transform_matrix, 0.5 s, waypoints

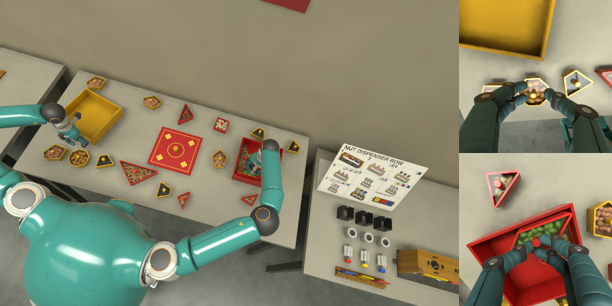R 565 -398 91, -1 4 -100, 18 98 4, 2, tips 0 -11 145, 12 12 147, -12 5 144. L 348 348 105, 1 0 -100, 0 -100 0, 26, tips 0 22 146, 12 -21 146, -12 -20 146. Base. Camera 42 -315 1208, 44 4 -89, 37 -92 14
right matrix: -0.983 0.183 -0.009 0.565 0.182 0.982 0.041 -0.398 0.016 0.038 -0.999 0.091; gripper: 0.002; thumb: 0.000 -0.011 0.145; index: 0.012 0.012 0.147; middle: -0.012 0.005 0.144
left matrix: 1.000 0.000 0.009 0.348 0.000 -1.000 0.002 0.348 0.009 -0.002 -1.000 0.105; gripper: 0.026; thumb: 0.000 0.022 0.146; index: 0.012 -0.021 0.146; middle: -0.012 -0.020 0.146
base: 0.000 0.000 0.000

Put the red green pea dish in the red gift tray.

right matrix: -0.983 0.183 -0.007 0.562 0.183 0.982 0.040 -0.397 0.015 0.038 -0.999 0.063; gripper: 0.000; thumb: 0.000 -0.003 0.142; index: 0.012 0.001 0.142; middle: -0.012 0.004 0.143
left matrix: 1.000 0.000 0.000 0.348 0.000 -1.000 -0.001 0.347 0.000 0.001 -1.000 0.106; thumb: 0.000 0.023 0.145; middle: -0.012 -0.021 0.146
